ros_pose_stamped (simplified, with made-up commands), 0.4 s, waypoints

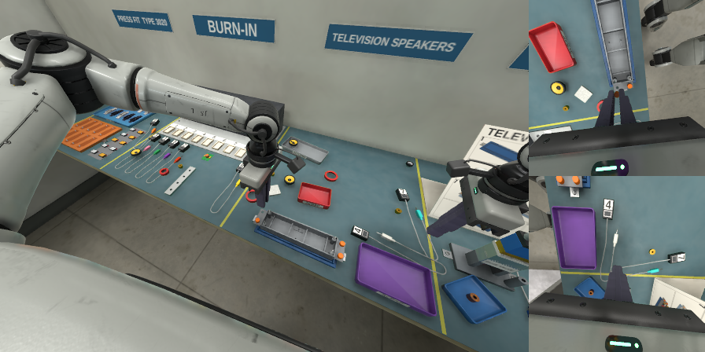R 469 -330 101, 0 0 -100, 97 -23 0, 0. L 428 119 94, 0 0 -100, -99 17 0, 11. Base. Camera 145 24 528, 64 21 -74, 31 -95 0
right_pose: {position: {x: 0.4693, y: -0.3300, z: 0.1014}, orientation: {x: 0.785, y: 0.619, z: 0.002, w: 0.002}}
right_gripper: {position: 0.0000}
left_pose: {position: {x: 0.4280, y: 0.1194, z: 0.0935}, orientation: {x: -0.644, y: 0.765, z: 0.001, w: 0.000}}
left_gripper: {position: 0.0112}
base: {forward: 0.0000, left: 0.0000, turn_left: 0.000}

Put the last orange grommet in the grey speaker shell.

right_pose: {position: {x: 0.4630, y: -0.3134, z: 0.1008}, orientation: {x: 0.785, y: 0.619, z: 0.002, w: 0.002}}
right_gripper: {position: 0.0002}
left_pose: {position: {x: 0.4276, y: 0.1195, z: 0.0765}, orientation: {x: -0.643, y: 0.766, z: 0.001, w: 0.000}}
left_gripper: {position: 0.0075}
base: {forward: -0.0001, left: 0.0000, turn_left: 0.000}
